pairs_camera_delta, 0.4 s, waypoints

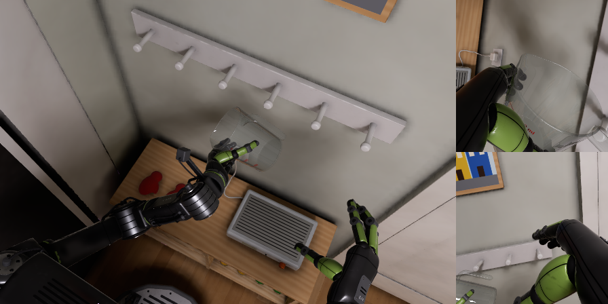R 172 132 690, -28 -51 81, 76 -64 -14, 96, tips 15 -12 123, 21 106 124, 4 106 125, -13 107 122, -28 104 102. L 36 -23 999, 77 -55 33, 44 7 -90, 96, tips 15 11 122, 21 -118 115, 4 -111 122, -13 -109 120, -28 -109 99. Camera 1526, 3 -44 -90

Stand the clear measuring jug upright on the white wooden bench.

R: position x=+0 y=+0 z=+0 rotation rx=+0.0 ry=+0.1 rz=-0.1 | L: position x=-4 y=+6 z=-4 rotation rx=-0.1 ry=+0.0 rz=-0.1 grip=-1 thumb thumb_x=+1 thumb_y=-25 thumb_z=+3 index index_x=+0 index_y=+9 index_z=+4 middle middle_x=+1 middle_y=+12 middle_z=+2 ring ring_x=+1 ring_y=+1 ring_z=+0 little little_x=+0 little_y=+0 little_z=+0
